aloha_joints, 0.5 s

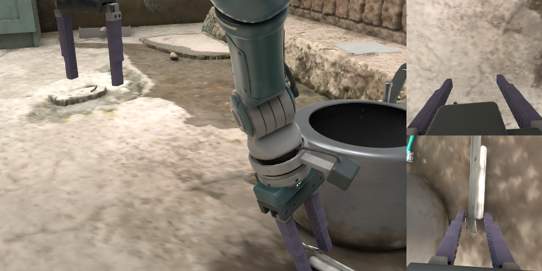R joints 1 39 -48 54 11 -29 -24, 207 -394 27, 23 -27 -94, -88 34 -32, 35. L joints 36 3 -73 91 36 -97 75, 240 -22 220, 0 0 -100, 0 -100 0, 80. Torso joints 10. Camera -283 -490 402, 81 43 -39, 46 -89 -1
[0.630, 0.060, -1.280, 1.580, 0.623, -1.702, 1.305, 1.00, 0.020, 0.680, -0.839, 0.946, 0.199, -0.507, -0.413, 0.44, 0.010]

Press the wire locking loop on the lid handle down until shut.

[0.631, 0.060, -1.280, 1.578, 0.623, -1.700, 1.304, 1.00, 0.024, 0.686, -0.843, 0.957, 0.220, -0.525, -0.421, 0.65, 0.010]
